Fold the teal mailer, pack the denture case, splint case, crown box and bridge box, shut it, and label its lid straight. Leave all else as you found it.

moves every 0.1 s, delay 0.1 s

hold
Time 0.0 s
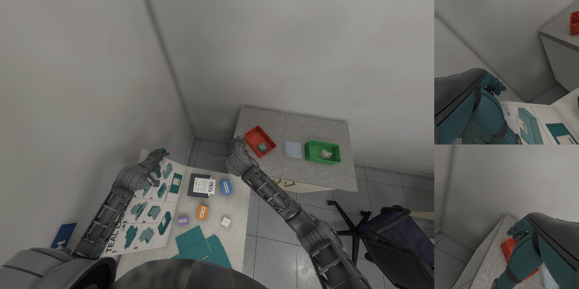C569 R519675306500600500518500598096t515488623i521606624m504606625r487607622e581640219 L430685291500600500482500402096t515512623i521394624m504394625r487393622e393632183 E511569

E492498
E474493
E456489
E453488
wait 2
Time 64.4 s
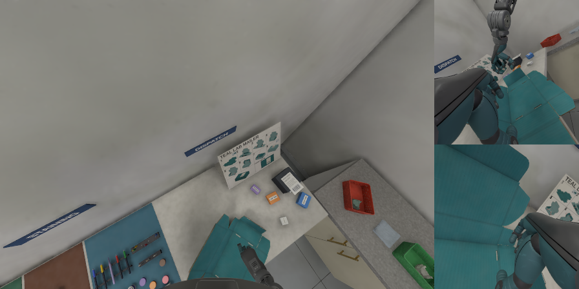C566 R533715199500600500450500587035t515512612i515581613m506544574r490540566e620614171 L491711135521591534452541422037t515489612i515418613m506456574r490460566e415626151 E500566

R500522500e500523500 L500522500e499522500
R500522500e500523500 L500521500e499522500
R500518501e502521501 L500517500e496521500
R500511500e502515501 L500511500e496515500
hold
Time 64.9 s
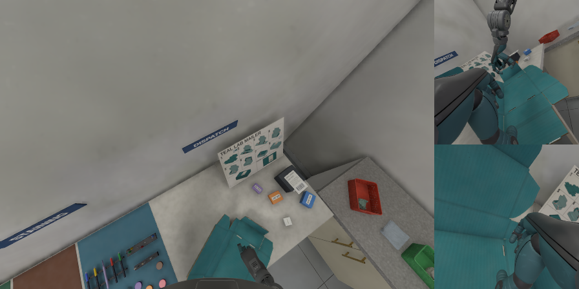C567 R536717198500600500450500587035t515512612i515581613m506544574r490540566e623617170 L494714134521591535452541422037t515489612i515418613m506456574r490460566e417629150 E500566

hold
hold
L500501500
hold
R499509501 L500504507499500501500
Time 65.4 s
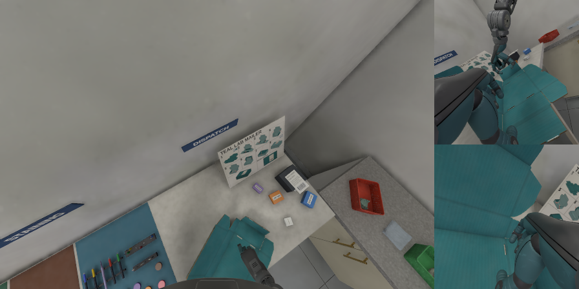C566 R532712201500600500450500587035t515512612i515581613m506544574r490540566e620612174 L490708137521591534452541422037t515489612i515418613m506456574r490460566e413624153 E500566

R498526502 L502513522497500502500
R496538503 L502522533496500502500
R496538502 L502528533497500502500
R497530501 L502530523498501502500
R499522500 L501531512
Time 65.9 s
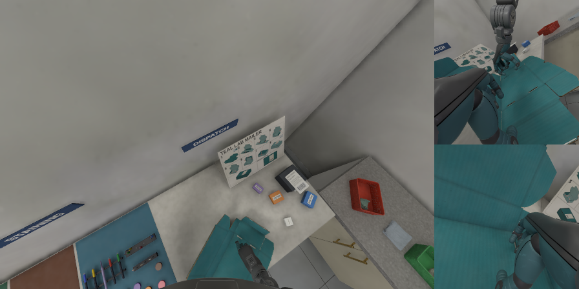C566 R531726202500600500450500587035t515512612i515581613m506544574r490540566e614618173 L491717149518593530451535420037t515489612i515418613m506456574r490460566e410627158 E500566

R500514500 L501528505499500500500
R500507500 L500522501
R501505499500500499500 L500515500
Rt501500501i500501501
hold
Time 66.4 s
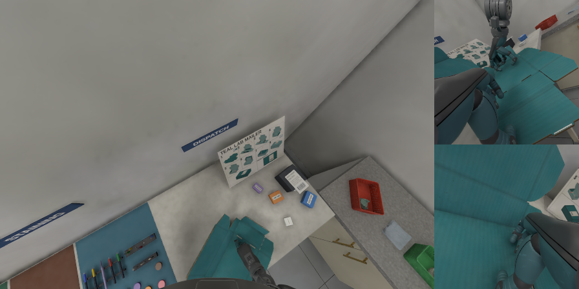C566 R530730202500600500450500587035t514512611i515581612m506544574r490540566e610621173 L491728150518594529451534420034t513486610i515418613m506456574r490460566e417631160 E500566

Lt502503503
Lt503504503
L498502501t503505503
R501507499t502499502 L497497499
R501508499i501501502 L496494492t503506503
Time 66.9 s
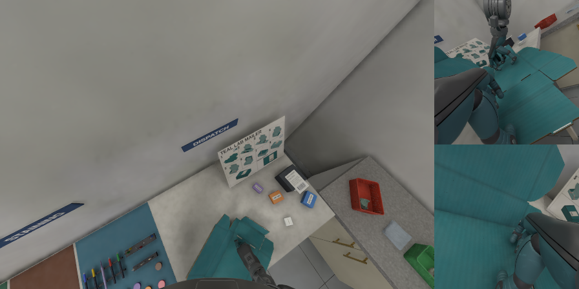C566 R530730202500600500450500587035t514512611i515581612m506544574r490540566e610621173 L491727150518594528450533420034t514485611i515418613m506456574r490460566e417631160 E500566

L496493483
R501508499 L498494476
L499497472t499499499
L499501474t498498498
Ri500502503 L499505485
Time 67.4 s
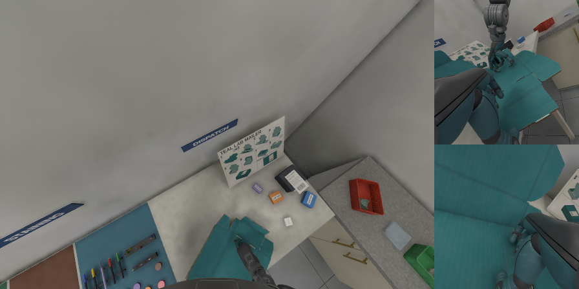C566 R530730203500600500451500587036t515512611i515581612m506544574r490540566e610621172 L490725140518594529451534420038t516490613i515418613m506456574r490460566e421629157 E500566

L499507495t499498499
Rt502500503 L499507500t500499500
L500506502
Ri500503503 L502504505
L503502506
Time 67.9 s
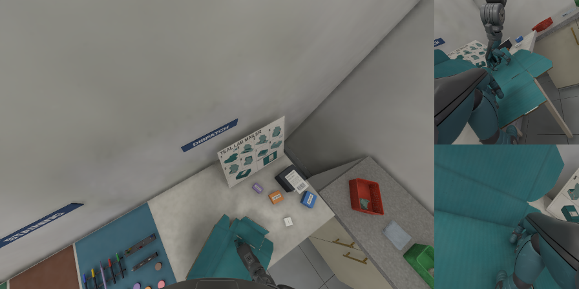C566 R530730203500600500450500587035t515512612i515581613m506544574r490540566e610621172 L491728138518594529451535420036t515488612i515418613m506456574r490460566e428630155 E500566

Rt503500502 L503500507
Ri500504502 L502500507
L502500507
L502500506
Ri500504502 L502500505
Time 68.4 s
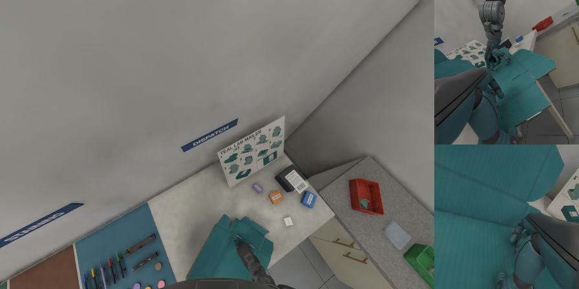C566 R530730203500600500450500587035t515512612i515581613m506544574r490540566e610621173 L492729141518594529450534420037t515489612i515418613m506456574r490460566e426630157 E500566

hold
Lt499498499
Lt499497499
Rt503499501 L502500504
L503498506
Rt504499501 L503496507500500500500t499497499
L503495507498500501500t499496499
L503495507496500503500
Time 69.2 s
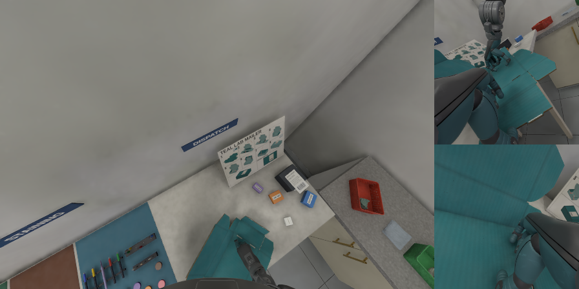C566 R530730203500600501450499587035t515512611i515582612m506544574r490540566e610621173 L493728142518594528450533420038t515490612i515418613m506456574r490460566e424630157 E500566

L503494507493499505500t499495499
Ri501504502 L504494508491499506500
L504494508490500506500
L504494509489500507500t499495498
L505494510487500508500t499494498
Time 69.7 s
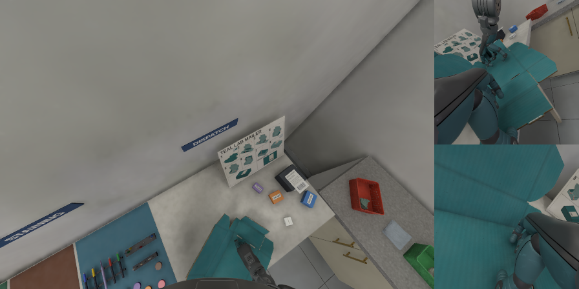C566 R530730203500600501450499587035t515512611i515582612m506544574r490540566e610621173 L493725142509598515448517417038t515490612i515418613m506456574r490460566e415627156 E500566

L505495510489500507500
Ri500504503 L503497508494500504500
Lt500495499
hold
hold
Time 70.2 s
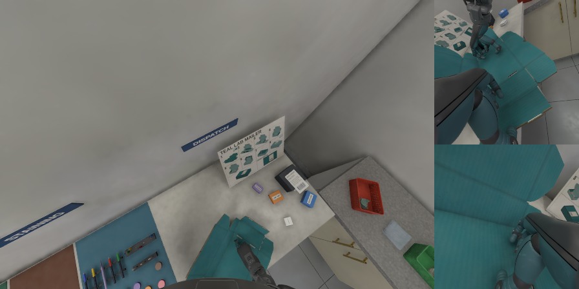C566 R530730203500600501450499587035t515512611i515582612m506544574r490540566e610621173 L494723143500600499447499415037t515489612i515418613m506456574r490460566e411624155 E500566

Rt503499502 L504497510492499505500t500494498
Rt503499501 L508492516485499510500
L513489522486500508500
Rt503499501i500505503 L514491526493500504500
Rt502499501 L515495529
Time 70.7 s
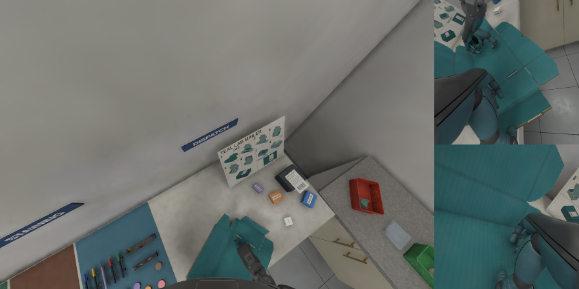C566 R530730203500600501450499587035t515512611i515582612m506544574r490540566e610621173 L496720146490598484448481417037t514488611i515418613m506456574r490460566e410622153 E500566

L516501530t501494499
L515507530
Ri500505503 L514513529t502495501
L511517524501500500500t502497502
Rt502500501 L510512517t501499502
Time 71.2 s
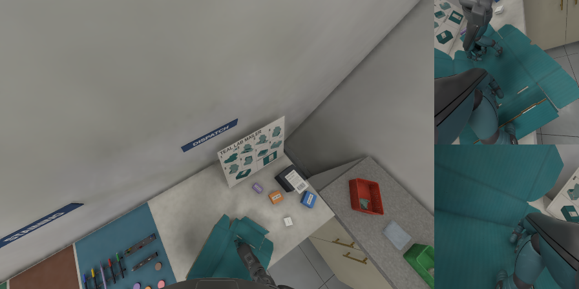C566 R530730203500600501450499587035t515512611i515582612m506544574r490540566e610621172 L503720158489598482448479417033t515485610i515418613m506456574r490460566e414625154 E500566

L501504505t502500502
Rt501500501 L493493491t501500501
L487489481t501501501
L486491478
L485496478t500502500
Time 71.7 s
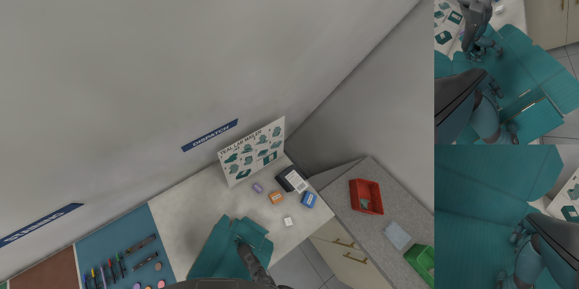C566 R530730202500600501450499587035t515512611i515582612m506544574r490540566e610621172 L503720159489598482448479417033t516485612i515418613m506456574r490460566e414625154 E500566

L485498478
L486497479
R500506499 L487492481t499501500
R500495499 L490479485
R500481499i499506503 L492470489
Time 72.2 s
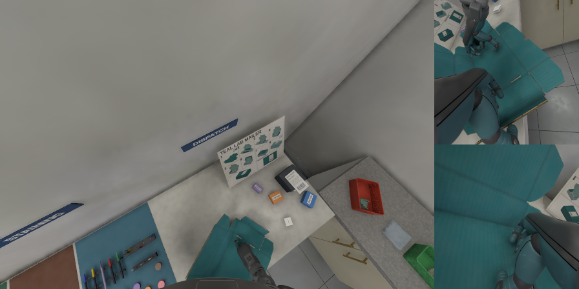C566 R530730202500600501450499587035t515512611i515582613m506544574r490540566e610621172 L497717148489598482448479417036t516487612i515418613m506456574r490460566e409621151 E500566

R500470500i500502501e515487503 L496476494
R501467500t499500500i500497498 L499490498
R501479500t499500500i500495497
R500492500i500496498
hold
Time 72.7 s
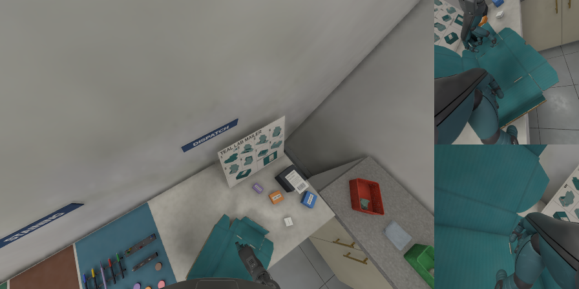C566 R531718202500600500450500587036t515512612i515584614m506544574r490540566e616616173 L495708145489598482448479417036t515488612i515418613m506456574r490460566e405616149 E500566

hold
L500501500
hold
R504499493504500502500e504496500 L503502509502500499500
R511496479511500506500e508492502 L510504525505499497500
R517493467516500509500e510491505 L515506537507498496500
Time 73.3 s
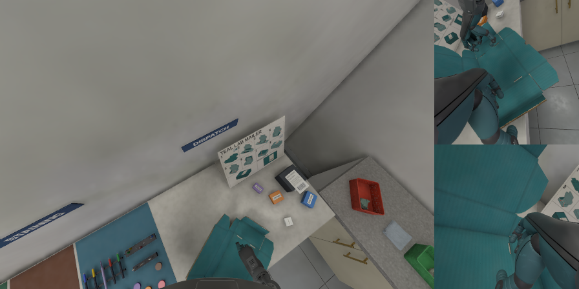C566 R531717202500600502450498587035t515512612i515582613m506544574r490540566e617615173 L495709146490598483448480417036t515488612i515418613m506456574r490460566e405617149 E500566

R521490459519501511500e507494503 L518507545509498495500
R524488451521501512500e501497496 L521509555511498494500
R528485441519501512500 L519508551510499494500
R530482435515501509500 L511504529
R525485445510502506500 L502501507502500499500
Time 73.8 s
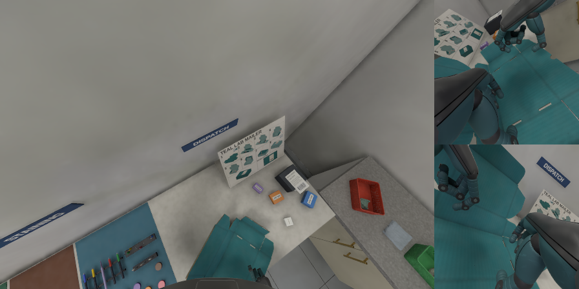C566 R542712181482593533455463581035t515512612i515582613m506544574r490540566e619612172 L504712170499600499450498414036t515488612i515418613m506456574r490460566e409624155 E500566

R513492468
R504498492
hold
R501501501500500500500
R500501500
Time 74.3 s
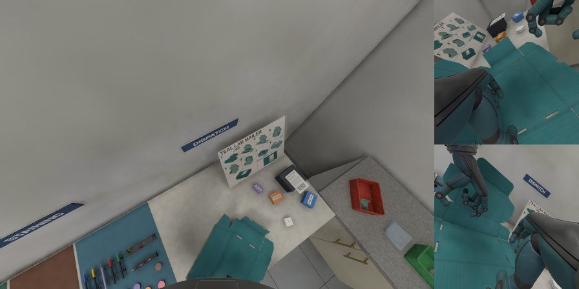C566 R548707167478588541458453578035t515512612i515582613m506544574r490540566e617611168 L505712172500600500450500414036t515488612i515418613m506456574r490460566e410625156 E500566

hold
R500509500 L500508501
R501526501 L501525501
R500539502 L501537502
R500543503 L501536502
